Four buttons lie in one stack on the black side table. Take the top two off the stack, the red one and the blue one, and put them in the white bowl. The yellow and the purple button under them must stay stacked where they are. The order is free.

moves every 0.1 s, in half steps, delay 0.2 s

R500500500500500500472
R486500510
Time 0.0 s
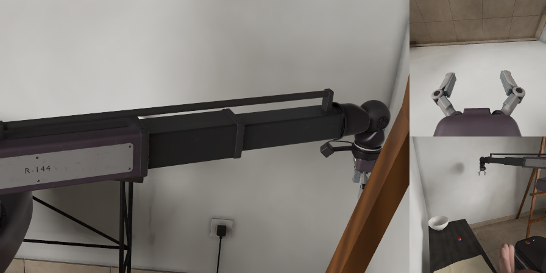C526 R607697581500600500507500600070e583648572

R463500526
R437500544
R419500555
R408500562
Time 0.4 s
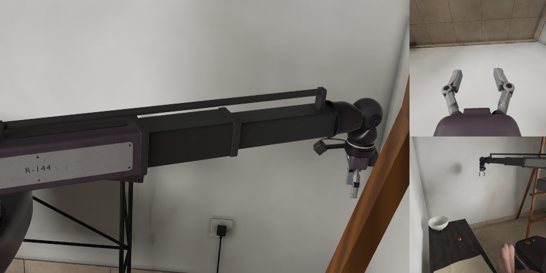C526 R601697585500600500507500600045e580648575

R407500564
R409500564
R409500564
R409500564
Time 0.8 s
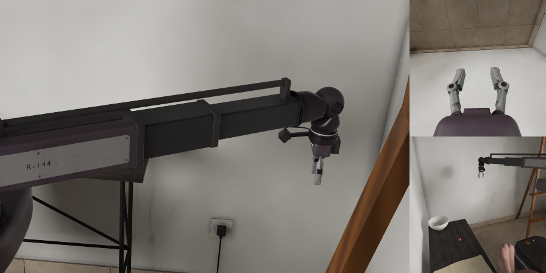C526 R582697598500600500507500600042e562648586

R409500564
R409500564
R409500564
R409500564
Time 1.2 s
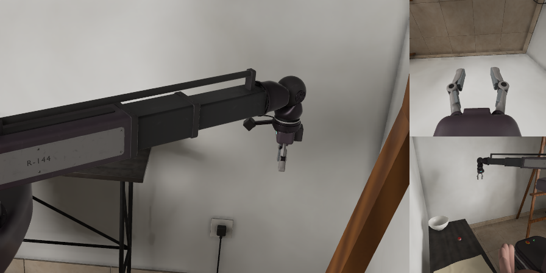C526 R562697612500600500507500600042e543648597

R409500564
R409500564
R408500562
R408500562
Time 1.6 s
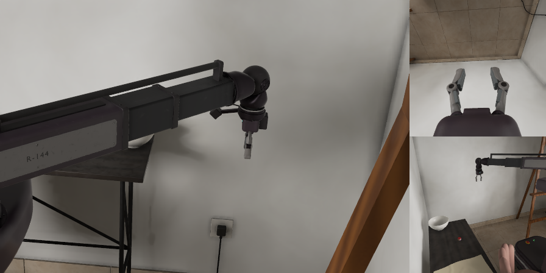C526 R541697626500600500507500600042e525648609

R411500563
R411500563
R409500564
R409500564
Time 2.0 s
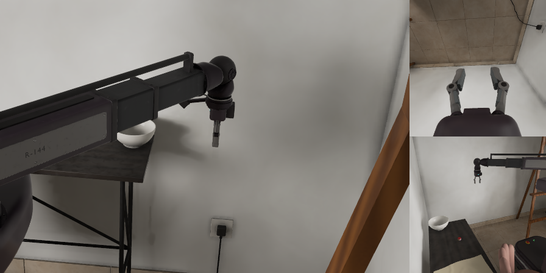C526 R521697640500600500507500600042e507648620

R409500564
R409500564
R409500564
R409500564
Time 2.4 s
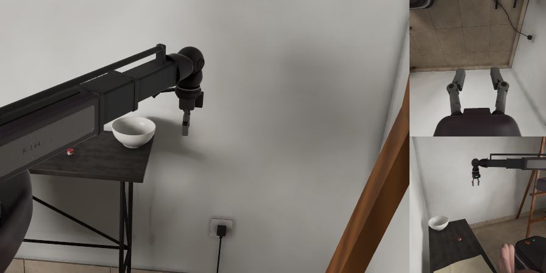C526 R501697654500600500507500600042e489648632

R409500564
R409500564
R409500564
R409500564
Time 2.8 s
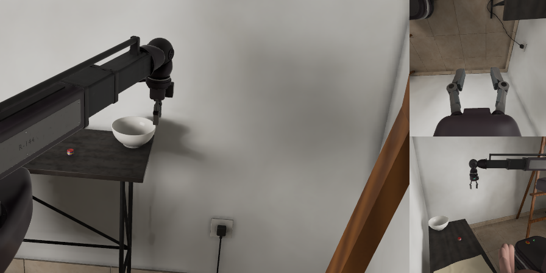C526 R481697668500600500507500600042e472648644

R409500564
R409500564
R411500563
R411500563
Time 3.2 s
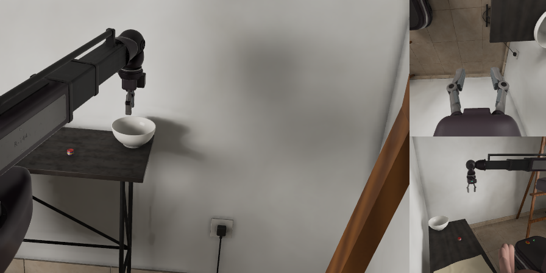C526 R461697682500600500507500600042e455648657

R409500564
R409500564
R409500564
R409500564
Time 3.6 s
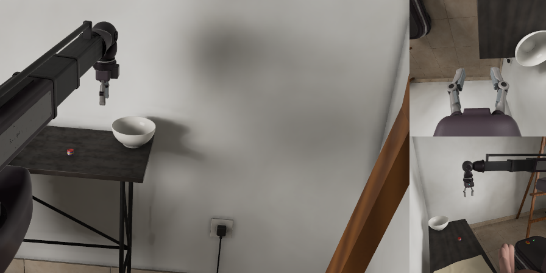C526 R441697696500600500507500600042e437648670

R408500562
R419500555
R435500545
R458500529
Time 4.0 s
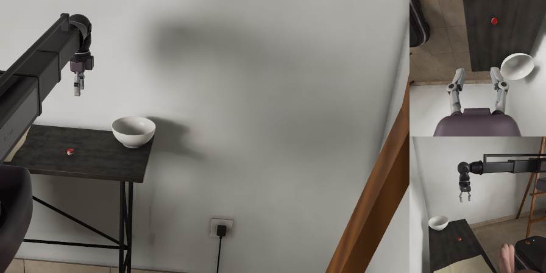C526 R421697710500600500507500600042e420648684

R482500513
hold
hold
hold
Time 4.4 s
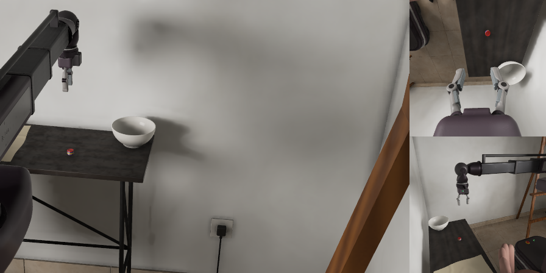C526 R413697715500600500507500600042e411648691

hold
hold
R500506500e500506500
R500516500e500518500
R500530500e500530500
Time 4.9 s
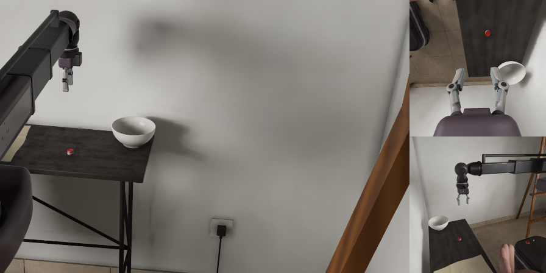C526 R413697715500600500507500600042e412648690

R502540500e500540500
R502548500e500544500
R500556500e500544500
R500556500e500544500
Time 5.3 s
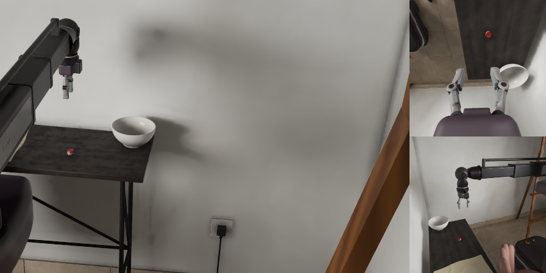C526 R413704715500600500507500600042e412654690

R500556500e500544500
R500558500e500544500
R500558500e500544500
R500556500e500544500
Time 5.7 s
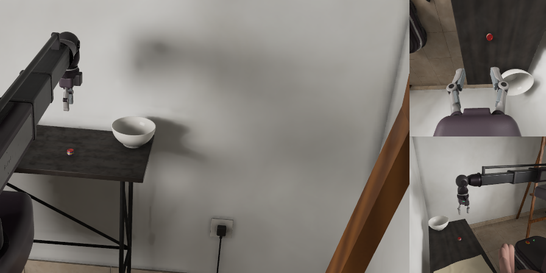C526 R413714715500600500507500600042e412664690

R500558500e500544500
R502556500e500544500
R502558500e500544500
R500558500e500544500
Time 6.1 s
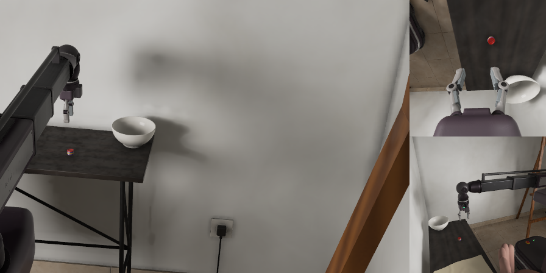C526 R413724715500600500507500600042e411674690

R500556500e500544500
R500556500e500544500
R500556500e500544500
R500554500e500544500
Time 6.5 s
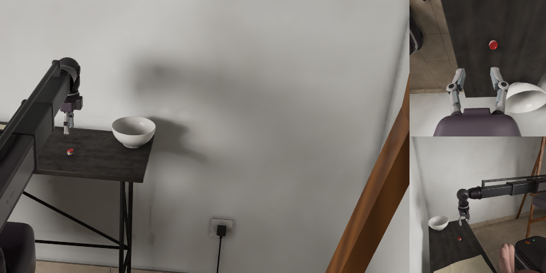C526 R413734715500600500507500600042e412684690

R500546500e500544500
R500534500e500536500
R500518500e500518500
hold
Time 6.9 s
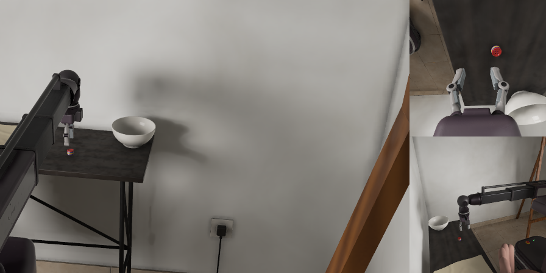C526 R413744715500600500507500600042e411694690

hold
hold
hold
R499500521
R497500540
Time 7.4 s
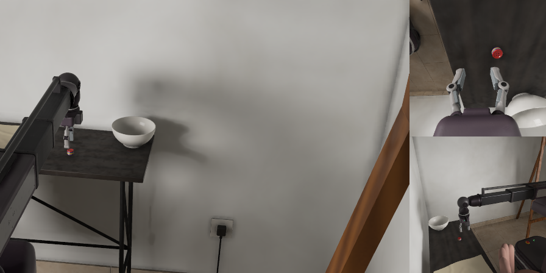C526 R413745715500600500507500600042e411696690

R496500550
R497500546
R498500527
R500500508
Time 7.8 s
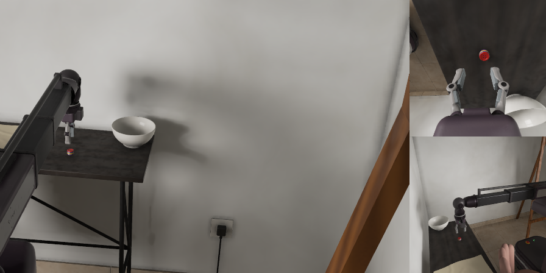C526 R413745723500600500507500600042e411696697

hold
R500500500500500500489
R500500500
hold
